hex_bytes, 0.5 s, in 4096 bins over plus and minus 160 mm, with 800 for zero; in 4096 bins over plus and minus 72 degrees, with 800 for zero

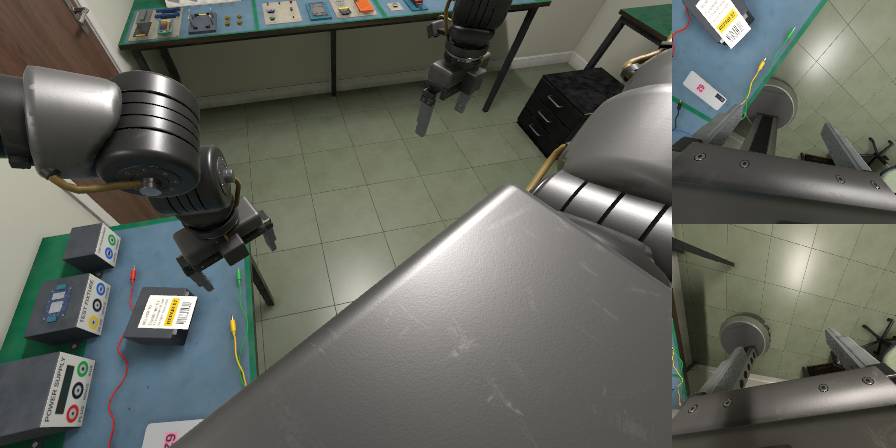R 216 397 522, 0 100 0, 79 0 62, 110. L -163 462 226, 0 100 0, 79 0 62, 110. Base. Camera 772, 0 84 55, 100 0 0

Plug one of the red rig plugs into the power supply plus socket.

80D7F88018008008000007FE7FB801800800800000805800924
